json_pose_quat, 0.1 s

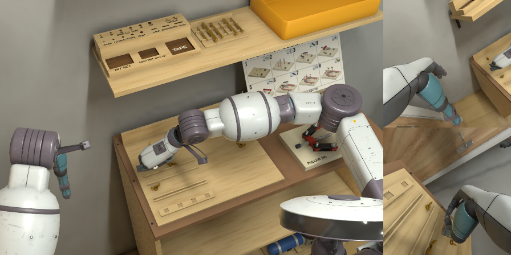R 758 218 69, 43 -1 -90, 2 100 0, 2, tips 24 40 133, 27 72 135, 9 54 86. L 643 496 317, 0 0 -100, -100 0 0, 119, tips 22 14 152, 30 -130 154, 6 -130 154. Base. Camera -136 444 1195, 64 -26 -72, -40 -92 -2
{"right": {"position": [0.758, 0.218, 0.069], "rotation": [0.219, 0.011, 0.976, -0.002], "gripper": 0.002, "thumb": [0.024, 0.040, 0.133], "index": [0.027, 0.072, 0.135], "middle": [0.009, 0.054, 0.086]}, "left": {"position": [0.643, 0.496, 0.317], "rotation": [0.002, 0.708, -0.707, 0.000], "gripper": 0.119, "thumb": [0.022, 0.014, 0.152], "index": [0.030, -0.130, 0.154], "middle": [0.006, -0.130, 0.154]}, "base": [0.000, 0.000, 0.000]}

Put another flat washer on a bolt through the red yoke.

{"right": {"position": [0.754, 0.178, 0.076], "rotation": [0.206, 0.047, 0.977, -0.002], "gripper": 0.000, "thumb": [0.024, 0.043, 0.132], "index": [0.027, 0.069, 0.134]}, "left": {"position": [0.644, 0.495, 0.317], "rotation": [0.001, 0.708, -0.707, -0.001]}}
